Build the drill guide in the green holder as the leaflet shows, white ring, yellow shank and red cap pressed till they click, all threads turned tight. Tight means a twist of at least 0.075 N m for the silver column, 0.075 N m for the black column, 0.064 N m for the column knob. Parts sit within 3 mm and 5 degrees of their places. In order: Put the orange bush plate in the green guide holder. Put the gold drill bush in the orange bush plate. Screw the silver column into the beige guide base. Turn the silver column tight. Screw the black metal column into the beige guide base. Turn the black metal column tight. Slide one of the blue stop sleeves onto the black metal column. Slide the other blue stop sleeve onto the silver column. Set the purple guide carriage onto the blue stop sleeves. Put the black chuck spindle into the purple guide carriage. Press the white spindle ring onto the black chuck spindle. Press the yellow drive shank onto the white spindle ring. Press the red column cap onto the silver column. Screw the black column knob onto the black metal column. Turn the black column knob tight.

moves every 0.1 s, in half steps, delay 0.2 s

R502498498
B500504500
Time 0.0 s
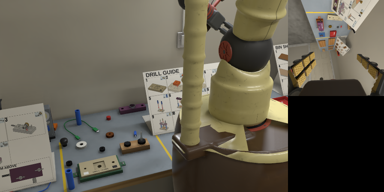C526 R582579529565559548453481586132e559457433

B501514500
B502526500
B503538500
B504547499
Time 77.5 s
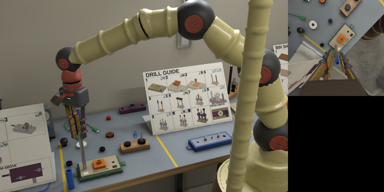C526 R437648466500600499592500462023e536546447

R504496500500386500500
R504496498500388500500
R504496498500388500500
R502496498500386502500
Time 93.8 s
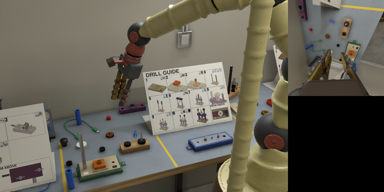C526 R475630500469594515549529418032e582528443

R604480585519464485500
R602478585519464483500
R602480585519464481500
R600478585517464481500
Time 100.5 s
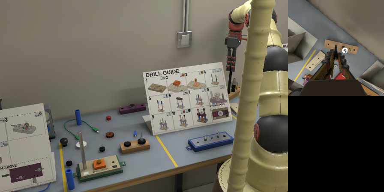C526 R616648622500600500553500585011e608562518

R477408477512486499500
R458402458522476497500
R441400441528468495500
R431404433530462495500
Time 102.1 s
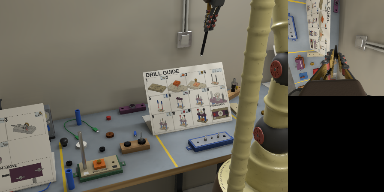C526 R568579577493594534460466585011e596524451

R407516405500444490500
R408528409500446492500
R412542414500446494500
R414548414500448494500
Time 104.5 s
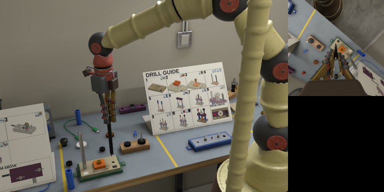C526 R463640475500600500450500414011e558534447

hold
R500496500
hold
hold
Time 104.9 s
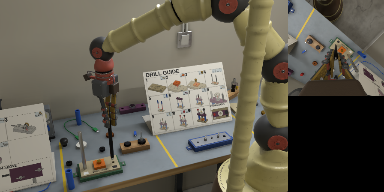C526 R463643474500600500450500414011e557534447

R506496500
R508496500
R508496500
R504496500
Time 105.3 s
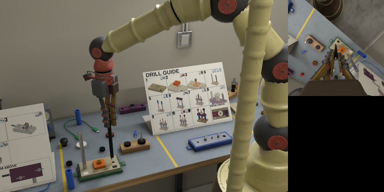C526 R463643475500600500450500414011e557534447

hold
hold
R502506498500498500500
R500516498
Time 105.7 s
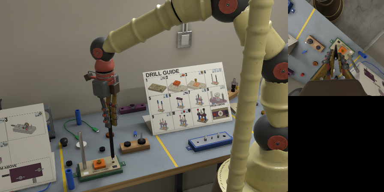C526 R463643475500600500450500414011e557534447

R500514500500498500500
R502504500
R504498498
R504498498
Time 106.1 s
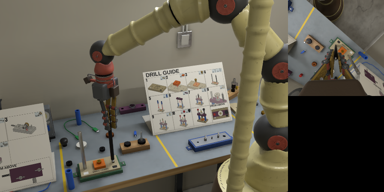C526 R463646475500600500451500413011e556535447

R504498498
hold
R502498500
R502498500
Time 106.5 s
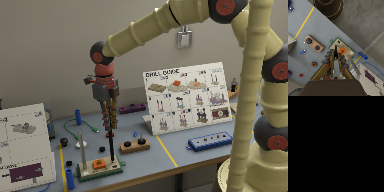C526 R463647475500600500451500413011e556535447

hold
hold
hold
R502498498
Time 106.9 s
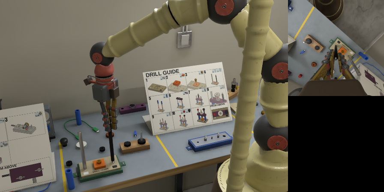C526 R463647475500600500451500413011e556535448

R502502498
R502504498
R504502498500508500500
R504498498500546500500
R502498500500588500500
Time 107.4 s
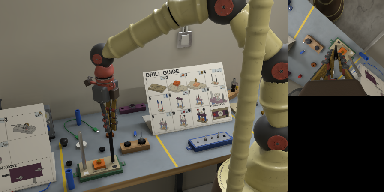C526 R463648475500600500451500413011e555536448

R502498500500608500500
R502498500500612500500
R502498500500614500500
R502498500500614500500
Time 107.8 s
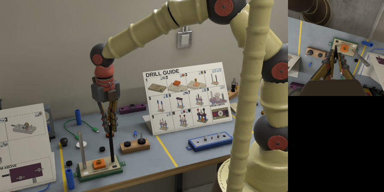C526 R463648475500600500413500450011e555536448

R504498500500614500500
R504498500500612500500
R504498500500612500500
R504498498500614500500
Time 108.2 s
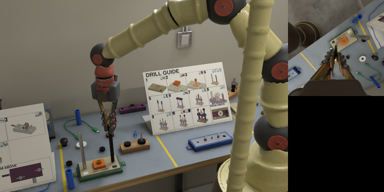C526 R463648475500600500405500532011e555536448

R504498498500614500500
R504498498500612500500
R504498498500612500500
R504498498500614500500
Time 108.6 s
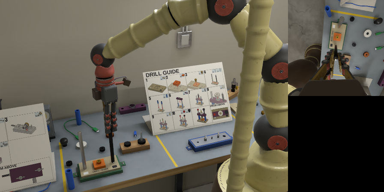C526 R463648475500600500460500592011e555536448

R504498498500614500500
R504498498500614500500
R504498498500614500500
R504498498500612500500
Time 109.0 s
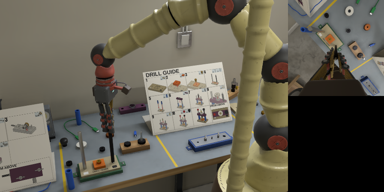C526 R463649475500600500532500595011e555536448

R504498498500612500500
R504498498500614500500
R504498498500614500500
R504498498500612500500
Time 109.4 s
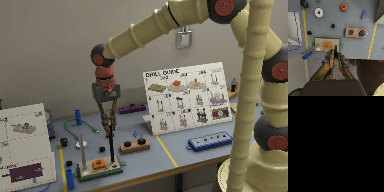C526 R463649475500600500591500540011e556535448

R502498498500612500500
R502498498500614500500
R502498498500614500500
R502498498500614500500
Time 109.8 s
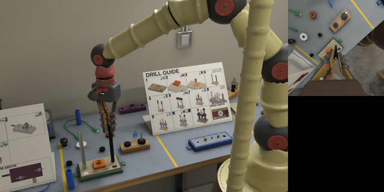C526 R463649475500600500586500450011e555536448

R502498498500614500500
R502498498500606500500
R502498498500566500500
R502498498500524500500
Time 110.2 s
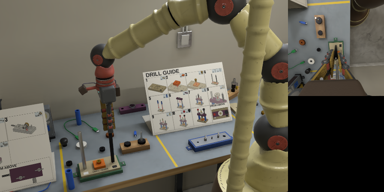C526 R463649475500600500520500402011e555536448

hold
hold
R504500498500498500511
hold
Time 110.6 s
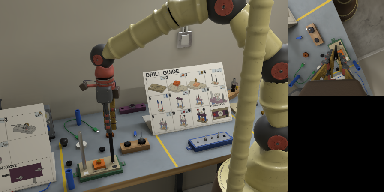C526 R463649475500600500490500400011e555536448

hold
R502500498500500500500
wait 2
R504494500
hold
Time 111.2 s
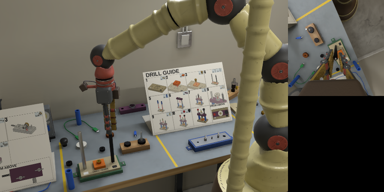C526 R463649475500600500490500401020e555536448

R504496500500492500500
R502496498500452500500
R502496498500410500500
R502494498500390502500
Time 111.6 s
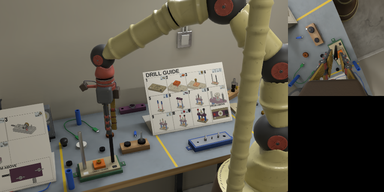C526 R463649475500600500492500400023e555536448

R504494500500388502500
R504494500500386500500
R504496500500386500500
R502496498500386500500
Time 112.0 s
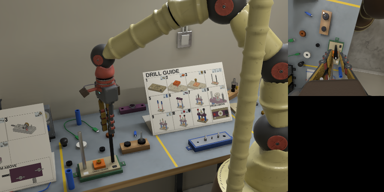C526 R463649475499600500553500415023e556535448

R504496498500386500500
R504496500500386500500
R502496500500386500500
R502496500500386500500
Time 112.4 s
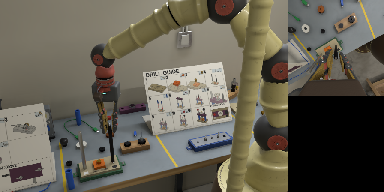C526 R463649475500600500600500493023e556535448

R502498498500386500500
R502496500500386500500
R502496500500386500500
R502496500500386500500
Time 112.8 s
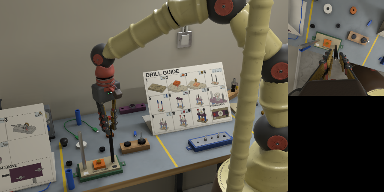C526 R463649475500600500571500570023e555536448

R502496498500386500500
R502496498500386502500
R502496498500388502500
R502496498502388500500
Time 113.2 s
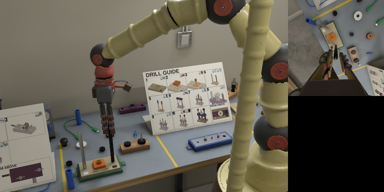C526 R463649475500600500495500600023e555536448

R502496498502386500500
R502496498500386500500
R504496498500386500500
R504496498500386500500
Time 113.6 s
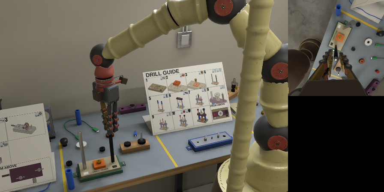C526 R463649475500600500430500571023e555536448

R502496498500386500500
R502496498500386500500
R502498498500386502500
R504498498500386502500
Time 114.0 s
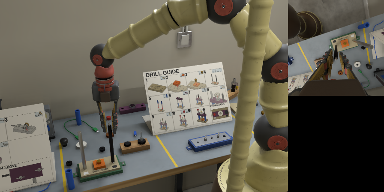C526 R463649475500600500401500484023e555536448

R504496498500394500500
R504496498500434500500
R502496500500476500500
R504496500500496500500
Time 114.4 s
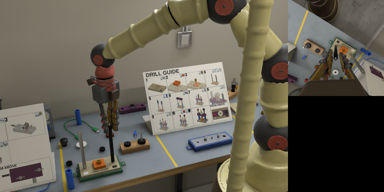C526 R463649475499600500437500422023e555535448

hold
R504496498500500500484
hold
hold
hold
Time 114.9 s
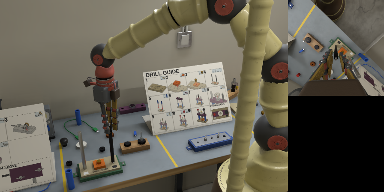C526 R463649475500600500454500411023e555535448

hold
hold
hold
hold
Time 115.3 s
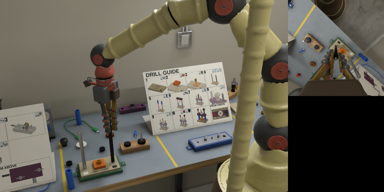C526 R463649475500600500454500411012e555535448

hold
hold
R502496498500508500500
R502496498500548500500
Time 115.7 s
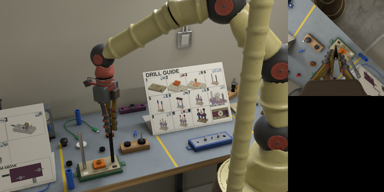C526 R463649475500600500454500411012e555535448

R502496500500590500500
R502496500500610500500
R502496500500612500500
R502496500500614500500
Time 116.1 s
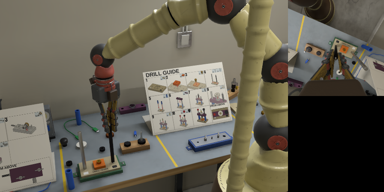C526 R463649475500600500421500439012e555535448

R502496500500614500500
R504496500500614500500
R504496500500614500500
R504496498500614500500
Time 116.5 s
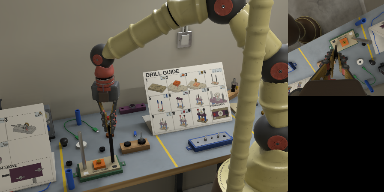C526 R463649475500600500402500519012e555536448

R504496498500614500500
R504496498500614500500
R504496498500614500500
R504496498500614500500
